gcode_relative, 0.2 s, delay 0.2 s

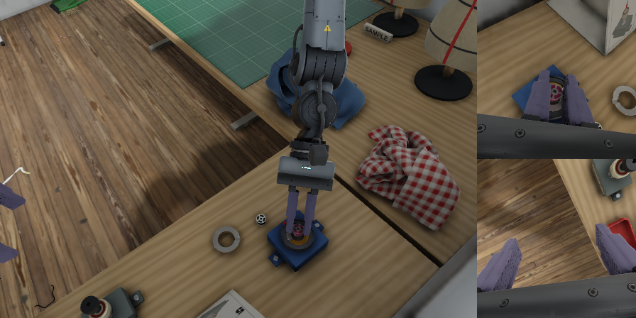R 535 -8 955, -1 23 -97, 95 31 7, 94. L 517 472 860, 76 -19 -62, -24 -97 0, 19. Base. Camera 772 414 1408, -60 -7 -79, 1 100 -10

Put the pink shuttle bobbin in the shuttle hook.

T2 G91 G1 X0.5 Y-0.6 Z-3.1 A0.0 B0.0 C0.0 S15.6
